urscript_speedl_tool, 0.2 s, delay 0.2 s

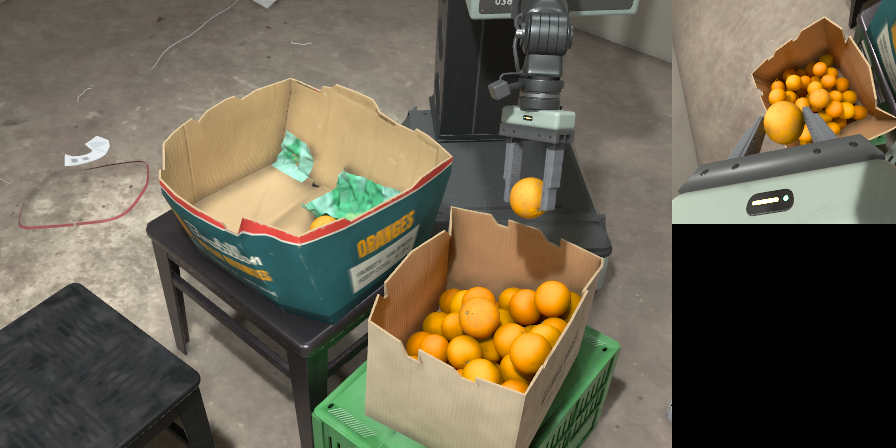R 282 843 1007, -8 87 -48, -63 33 71, 63. Camera 1563, -2 66 75, 100 3 0

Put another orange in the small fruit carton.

speedl(in_tool([0.000, -0.001, 0.000, 0.00, 0.00, 0.00]), a=5)
rq_move(122)
